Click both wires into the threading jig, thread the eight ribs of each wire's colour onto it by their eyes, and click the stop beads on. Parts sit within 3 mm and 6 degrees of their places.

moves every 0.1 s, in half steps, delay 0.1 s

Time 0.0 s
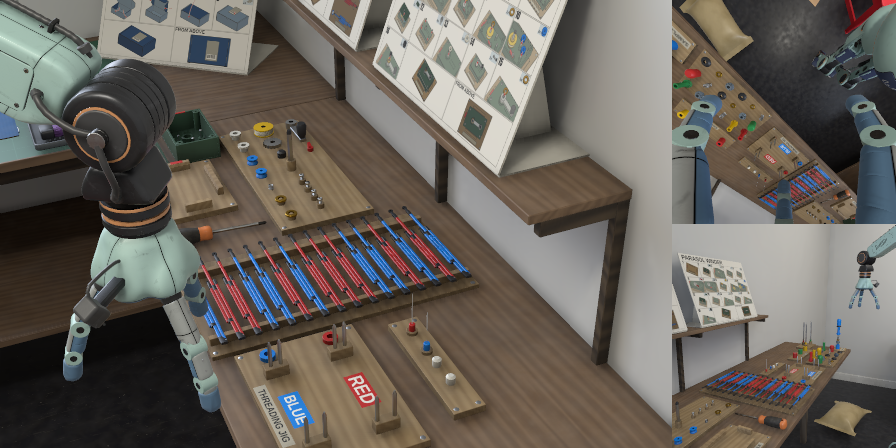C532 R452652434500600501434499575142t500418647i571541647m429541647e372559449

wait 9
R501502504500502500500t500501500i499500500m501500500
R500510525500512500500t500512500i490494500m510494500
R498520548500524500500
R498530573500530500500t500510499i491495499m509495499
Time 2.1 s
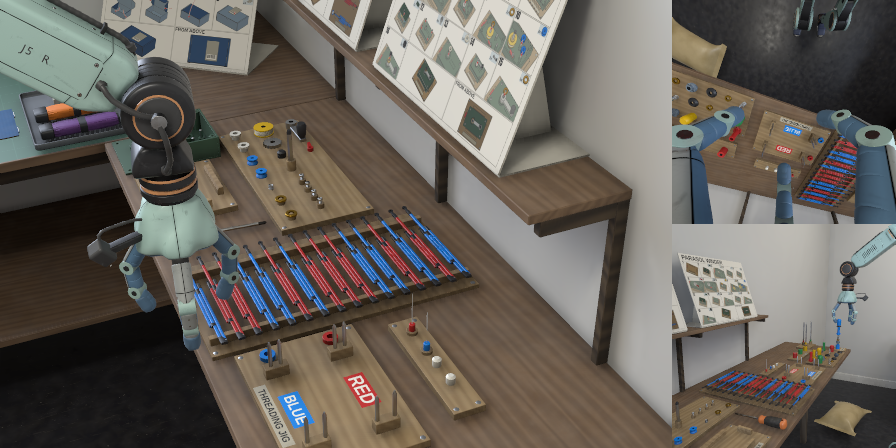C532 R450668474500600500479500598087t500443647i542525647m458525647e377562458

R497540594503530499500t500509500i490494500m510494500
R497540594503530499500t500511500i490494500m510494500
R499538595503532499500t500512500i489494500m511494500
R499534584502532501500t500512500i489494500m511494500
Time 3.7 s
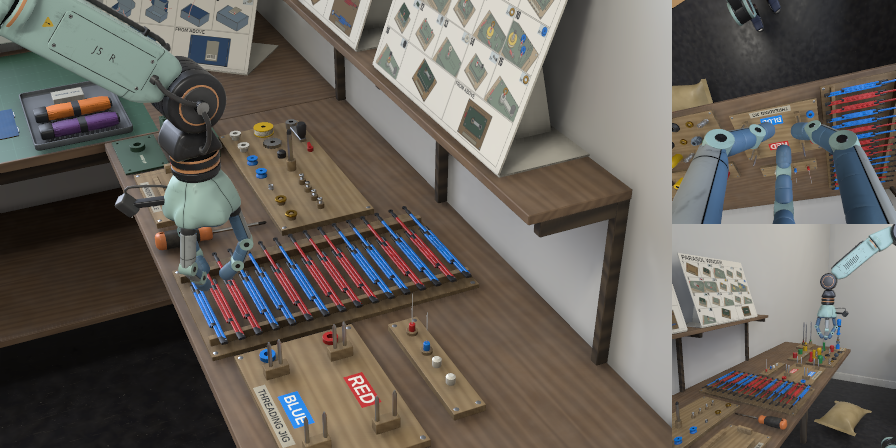C532 R452684514500600500535500594023t500480646i517509646m483509646e390572477

B541526465
B547529460
B551531457
B553532455
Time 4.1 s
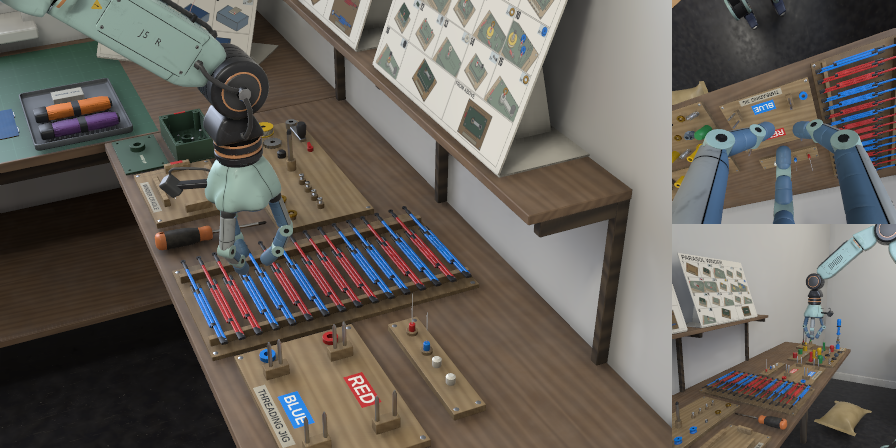C532 R463684522500600500544500590025t500479646i518510646m482510646e399572492

B553532456
B550531458
B545528461
B540524466
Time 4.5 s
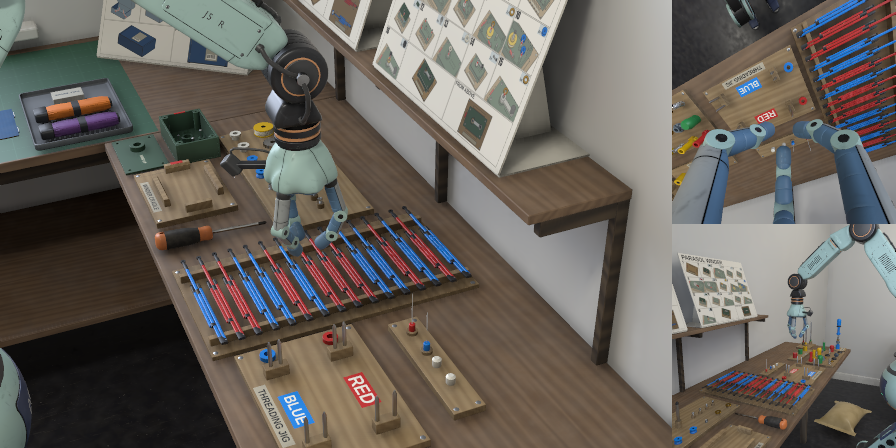C532 R483684533500600500556500583025t500479646i518510646m482510646e413572510

B532519473
B522514481
B513509488
hold
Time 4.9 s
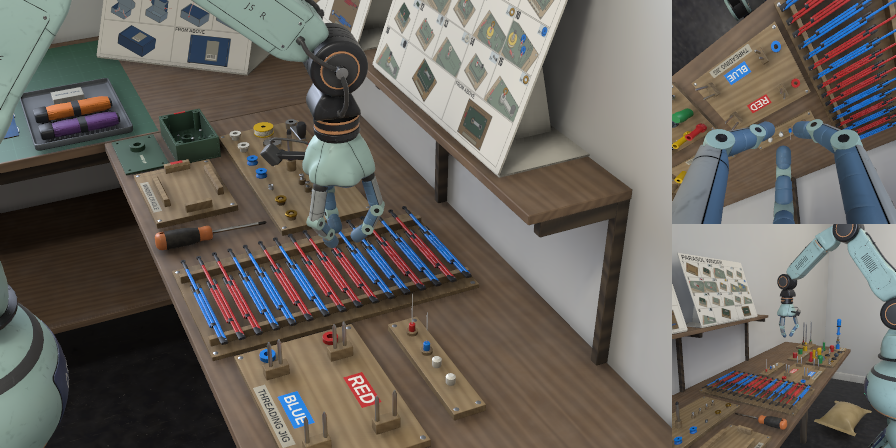C532 R493684537500600500562500578025t500479646i518510646m482510646e424572520

hold
hold
hold
hold
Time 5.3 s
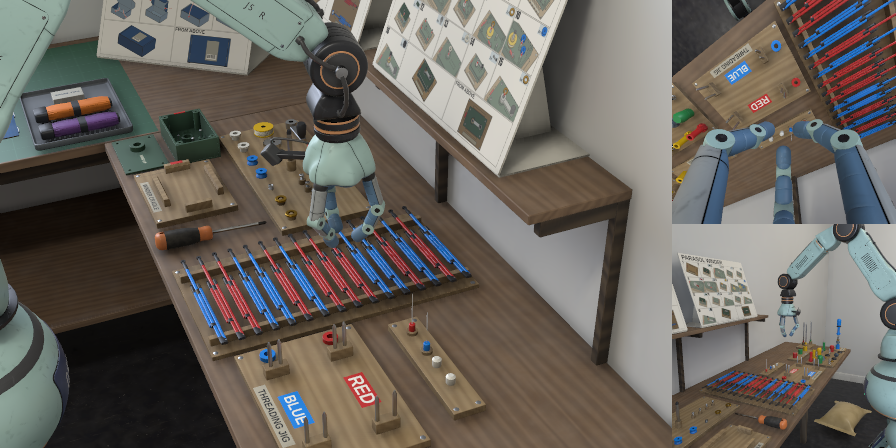C532 R494684536500600500563500578025t500479646i518510646m482510646e424572521

hold
hold
hold
R500498500
hold
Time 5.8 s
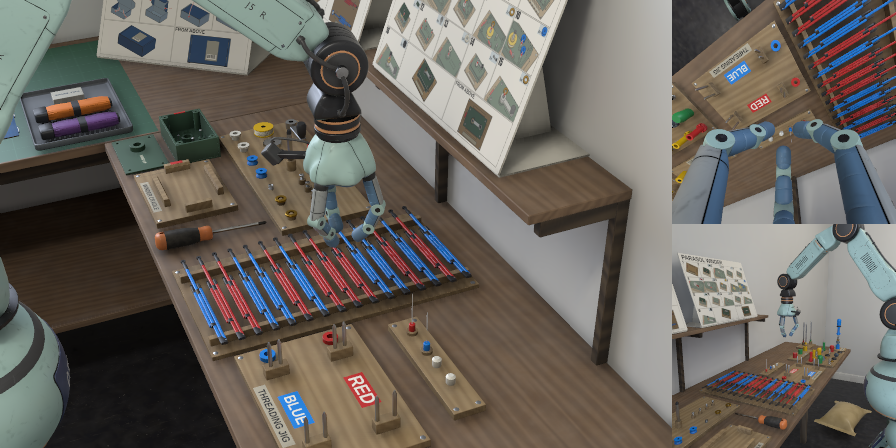C532 R494684537500600500563500578025t500479646i518510646m482510646e424572521

Re494508498
hold
Re490516498
Re488518498
